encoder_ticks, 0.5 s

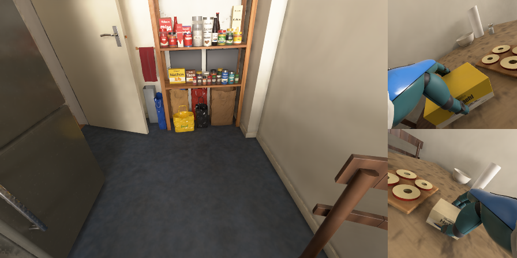R joints 6 63 -27 118 45 -36 35, 511 -226 780, 14 30 -94, 95 24 21, 45, tips 15 17 124, 21 77 125, 4 77 125. L joints -8 49 -15 139 20 -59 50, 448 198 820, 23 -26 -94, -97 0 -24, 89, tips 15 3 125, 20 -103 125, 3 -97 126. Torso joints 546. Base. Camera 345 522 1103, 1 83 -56, 100 -3 -3
2118,2768,1745,3395,2560,1635,2441,45,15,17,124,21,77,125,4,77,125,1955,2607,1872,3628,2277,1378,2619,89,15,3,125,20,-103,125,3,-97,126,546,0,0,2048

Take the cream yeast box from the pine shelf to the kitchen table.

2116,2764,1738,3387,2560,1647,2431,29,17,42,118,20,60,122,4,70,124,1955,2608,1873,3631,2278,1376,2619,74,17,-35,123,20,-85,128,4,-85,126,546,0,0,2048
